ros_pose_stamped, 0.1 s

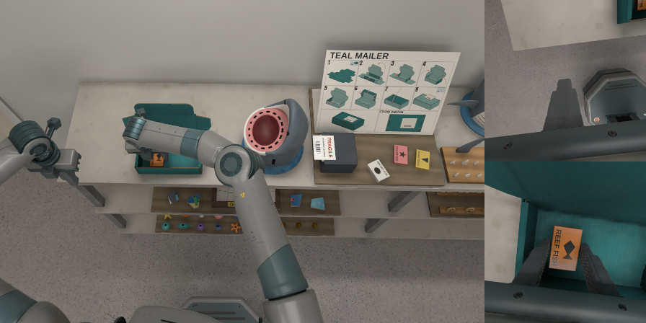R 675 186 20, 17 0 -99, 1 -100 0, 51. L 528 393 161, 0 -1 -100, 1 -100 1, 0. Base. Camera 96 -105 1230, 42 0 -91, 0 -100 0
right_pose: {position: {x: 0.6747, y: 0.1859, z: 0.0199}, orientation: {x: 0.996, y: 0.004, z: 0.085, w: 0.001}}
right_gripper: {position: 0.0506}
left_pose: {position: {x: 0.5282, y: 0.3926, z: 0.1607}, orientation: {x: 1.000, y: 0.007, z: 0.001, w: 0.003}}
left_gripper: {position: 0.0000}
base: {forward: 0.0000, left: 0.0000, turn_left: 0.000}

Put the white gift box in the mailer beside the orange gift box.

right_pose: {position: {x: 0.6747, y: 0.1862, z: 0.0237}, orientation: {x: 0.996, y: 0.004, z: 0.085, w: 0.001}}
left_pose: {position: {x: 0.5282, y: 0.3927, z: 0.1606}, orientation: {x: 1.000, y: 0.007, z: 0.001, w: 0.002}}
left_gripper: {position: 0.0004}
